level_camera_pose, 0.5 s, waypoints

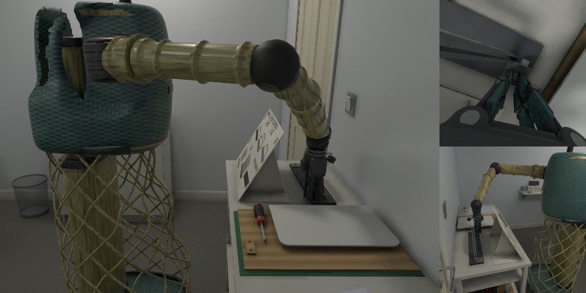R 342 537 1148, 0 100 -1, 11 -1 -99, 15. Base. Camera 568, 0 30 95, 100 -1 0
R586634537500600499511499401015 B500500500

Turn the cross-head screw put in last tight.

R588634534500600499589500455015
